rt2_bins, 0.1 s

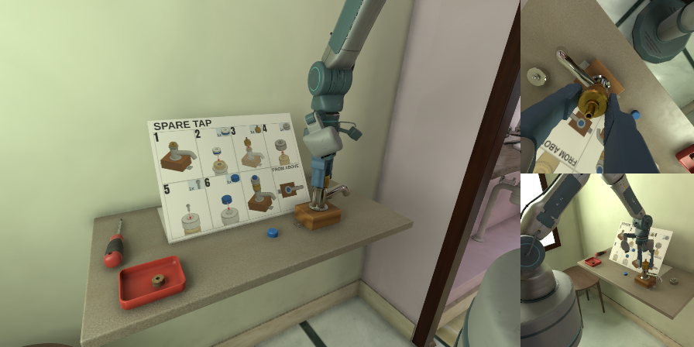R 573 -115 123, 0 0 -100, -50 87 0, 41. Base. Camera 98 324 381, 82 -46 -36, -48 -88 2

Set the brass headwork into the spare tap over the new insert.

0 131 129 128 128 129 89 167 128 128 128
